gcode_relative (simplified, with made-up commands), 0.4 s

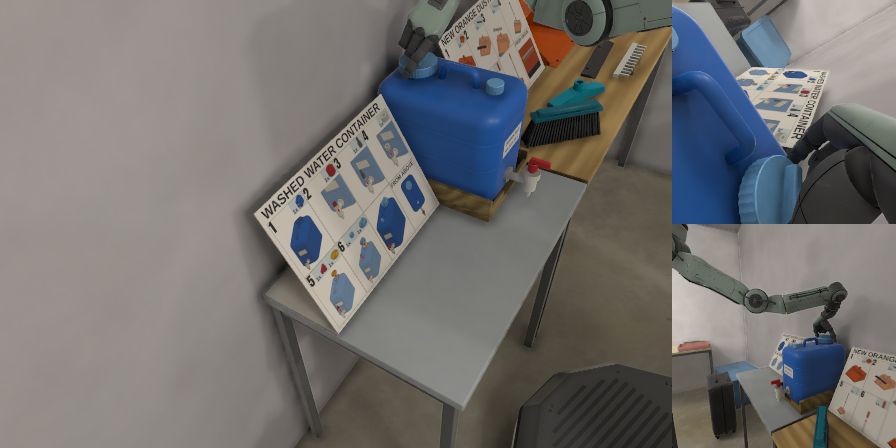R 772 -10 298, 35 13 -93, -33 94 1, 64, tips 19 -1 149, 19 113 150, 8 53 89, -13 48 80. Camera -21 787 935, 59 -38 -71, -62 -77 -10

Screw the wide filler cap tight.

G91 G1 X-0.6 Y-1.3 Z-0.4 A1.0 B-3.1 C10.9 S56.8
M100 (thumb) -0.1 4.1 0.0
M100 (index) 0.1 -7.3 0.1
